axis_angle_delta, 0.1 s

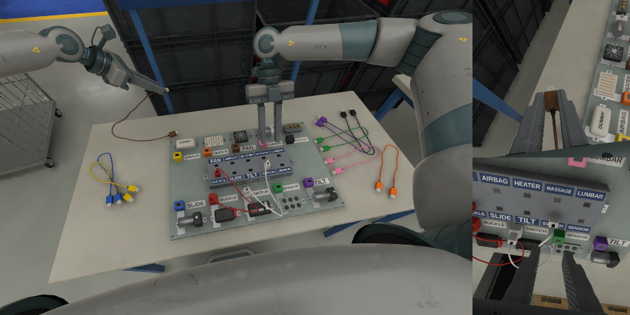R 473 -189 168, -52 0 -85, 0 -100 -1, 33. L 724 145 216, 28 -59 -76, -90 -43 0, 19. Base. Head -11 57. Camera 125 -13 645, 53 -10 -84, -19 -98 0

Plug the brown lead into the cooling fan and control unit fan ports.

right position: 0.0 0.0 0.0
left position: -0.7 -1.1 6.7; rotation: 0.61 0.35 0.71 5.6; gripper: 0.0
base: 0.0 0.0 0.0
